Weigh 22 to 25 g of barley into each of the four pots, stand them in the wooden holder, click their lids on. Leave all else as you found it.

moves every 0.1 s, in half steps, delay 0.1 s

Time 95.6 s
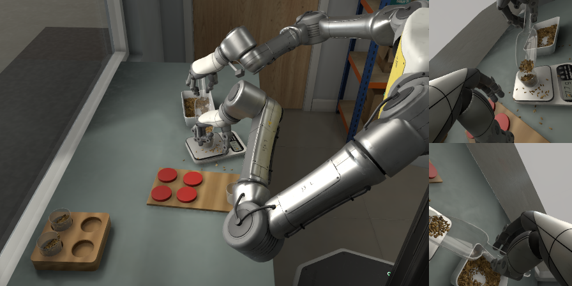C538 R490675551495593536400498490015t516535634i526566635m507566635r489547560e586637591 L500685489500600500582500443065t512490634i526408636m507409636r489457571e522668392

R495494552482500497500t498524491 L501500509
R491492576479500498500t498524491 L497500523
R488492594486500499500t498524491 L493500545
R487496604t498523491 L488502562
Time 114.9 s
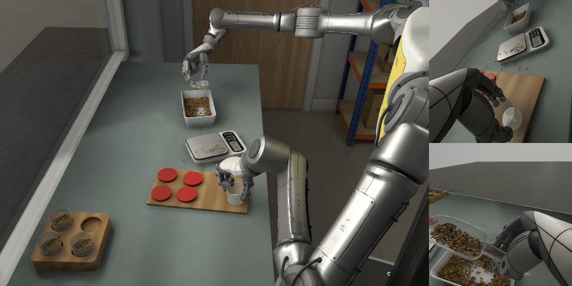C538 R484689591508581442401502489015t516535634i526566635m507566634r489547560e584632591 L515704461500600500572500430046t513483634i526420636m507421635r489456566e545673357

R498492510512498503500t497524491 L501476498t501486498r500499497
R495486517520496504500t497524491e493478502 L500454504t501486498
R492480525528492507500t497524491 L497432512498498499500t501486498r500499498e450478528
R489476528533492509500t497524491 L489432532498496499500t501486498e438482553
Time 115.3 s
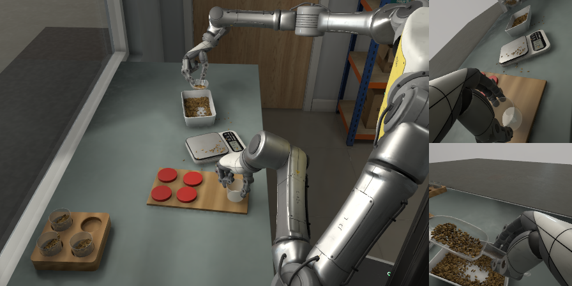C538 R484688594508586449401502488015t516535634i526566635m507566634r489547560e584630592 L515699461500600501572501430046t513483634i526420636m507421635r489456562e542672358

R489478528538492508500t497523491 L476456566500494500500t501486498r500499499
R490476524538490508500t497523491i497488496 L468480593500494500500t501486498r500499499
R493478519537490510500t497523491 L465494600500492500500t501486498
R493478517537492510500t497523492 L467500599500492500500t501486498
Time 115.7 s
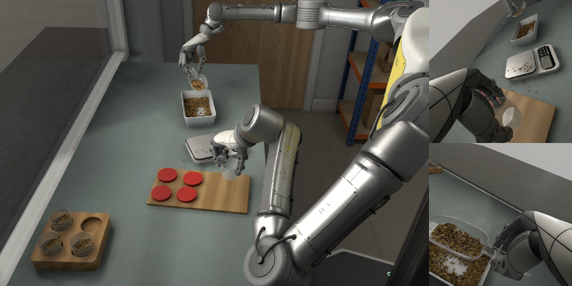C538 R481685601505595470402500482014t516535634i526566635m507566634r489547560e585625594 L511690471500600500574500433046t513483634i526420636m507421635r489454561e530671374

R496476511537492510500t497523492 L467500599499492502500t501486498
R497476507536490508500t497523492 L465500598501492503500t501486498
R497482503536490508500t497523492 L465502598501492503500t501486498
R498488499537492510500t497523492 L464504597502492501500t501486498e483482597
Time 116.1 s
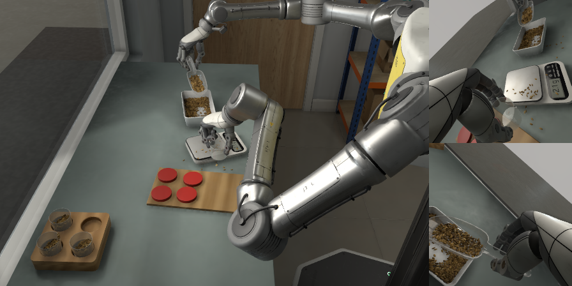C538 R479680606499600501403500474015t516535634i525566635m507566634r489547560e589622597 L502690496501600499578499438046t513483634i526420636m507421635r489454560e524671398

R501500496537492510500t497524492 L464504597502492501500t501486498e487478594
R506516496531494508500t497524492 L469514583501494503500t501486498e495484578
R510536496523496507500t497524492 L482534551503496503500t501486498
R513548488515498506500t497523491 L491544522t501486498
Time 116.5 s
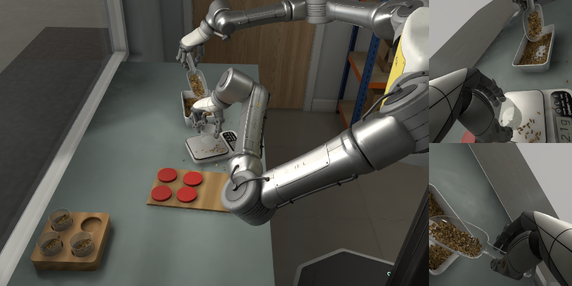C538 R478681608492596527405501469015t516535634i525566635m507566634r489547560e593622600 L495692517501600498582498442046t513483634i526420636m507421635r489454560e521667418

R513546473t497523491 L498538506t501486498
R512538459500500500500t497524491 L499524497t501486498
R509532454494500498500t497523491e492516493 Lt501486498
R506526453489500496500t497523492e488510491 L501502496t501486498
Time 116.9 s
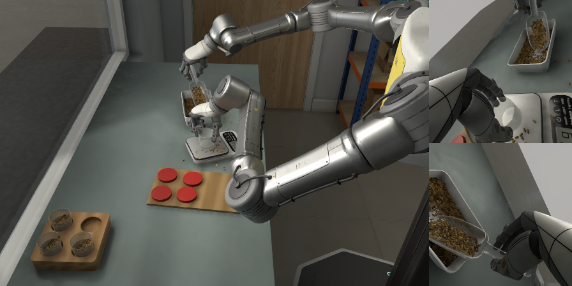C538 R480691603489594533405501468015t516535634i525566635m507566634r489547560e596629599 L493699520500600499582500443046t513483634i526420636m507421635r489454560e524670420

R505522455483500493500t497523492 Lt501486498
R503518460478500491500t497523491 Lt501486498
R499512476472500489500t497523491 Lt501486498
R496504494468502487500t497523491 Lt501486498
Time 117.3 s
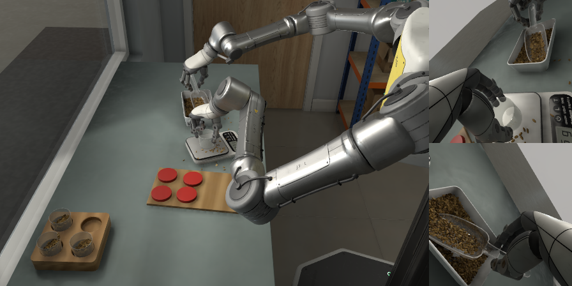C538 R481696595493597524405501468015t516535634i525566635m507566634r489547560e594630598 L493700520500600500582500443046t513483634i526420636m507421635r489454560e524670419

R494496510467504487500t497523492 Lt501486498
R497490518466508489500t497523492 Lt501486498
R502488518465514490500t497523492 Lt501486498
R508490518467520491500t497523492 Lt501486498
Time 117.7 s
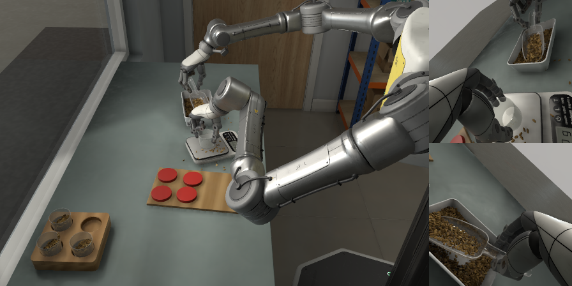C538 R480697594502600500405502470015t516535634i525566635m507566634r489547560e588629595 L493700520500600500582500443046t513483634i526420636m507421635r489454560e524670419

R511490515469522492500t497524492 Lt501486498
R515490510471520493500t497524492 Lt501486498
R514486503468518494500t497524492 Lt501486498
R511482494466514493500t497523491 Lt501486498
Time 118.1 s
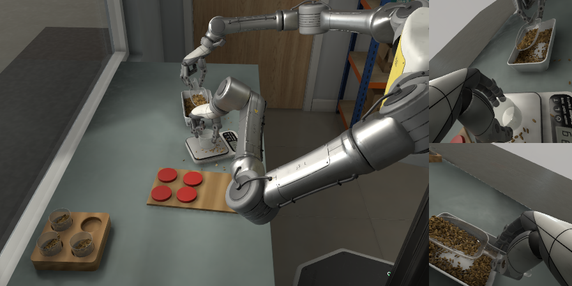C538 R482695597507596472401502485015t516535634i525566635m507566634r489547560e587630594 L493700520500600500582500443046t513483634i526420636m507421635r489454560e524670419

R508478484464506494500t497524491m499491497 Lt501486498
R504478478465502495500t497524491 Lt501486498
R504480478474500496500t497523491 Lt501486498
R505486483482500497500t497523492m499490496 Lt501486498m500507499
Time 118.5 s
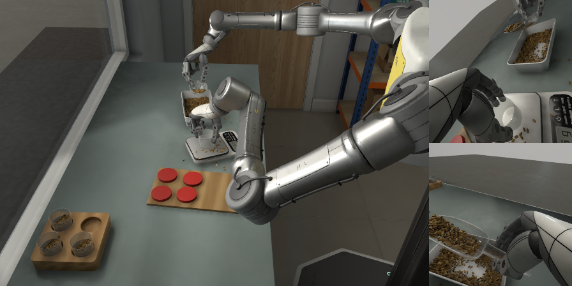C538 R484691594508585447401503490015t516535634i525566635m507566635r489547560e585631592 L493700520500600500582500443046t513483634i526420636m507421635r489454560e524670419

Rt497523492 Lt501486498
Rt497523492 Lt501486498
Rt497523491 Lt501486498
Rt497523491 Lt501486498
